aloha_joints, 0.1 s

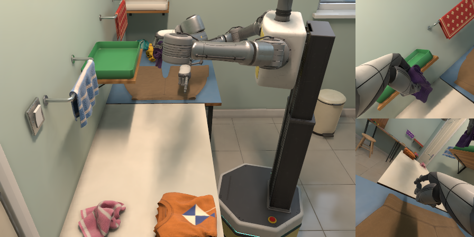R joints 30 55 -43 105 108 -54 -63, 530 -182 57, 0 31 -95, -1 95 31, 0, tips 27 85 102, 31 119 131, 5 43 70, -11 41 63. L joints 91 53 -85 136 34 -92 107, 607 64 392, 37 0 -93, -93 0 -37, 6, tips 16 -35 134, 17 -68 136, 7 -47 78, -11 -44 69. Torso joints 769. Base. Camera 166 1436 984, 20 -80 -57, -97 -24 -1
[1.584, 0.931, -1.476, 2.372, 0.596, -1.598, 1.865, 0.05, 0.016, -0.035, 0.134, 0.017, -0.068, 0.136, 0.007, -0.047, 0.078, -0.011, -0.044, 0.069, 0.521, 0.966, -0.752, 1.826, 1.876, -0.935, -1.108, 0.00, 0.027, 0.085, 0.102, 0.031, 0.119, 0.131, 0.005, 0.043, 0.070, -0.011, 0.041, 0.063, 0.769, 0.000, 0.000, 0.000]

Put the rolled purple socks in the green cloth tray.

[1.621, 0.978, -1.455, 2.347, 0.626, -1.547, 1.810, 0.03, 0.016, -0.037, 0.134, 0.017, -0.065, 0.135, 0.007, -0.047, 0.079, -0.011, -0.044, 0.069, 0.521, 0.964, -0.753, 1.823, 1.875, -0.935, -1.110, 0.00, 0.028, 0.086, 0.102, 0.031, 0.118, 0.131, 0.006, 0.043, 0.069, -0.011, 0.041, 0.064, 0.770, 0.000, 0.000, 0.000]
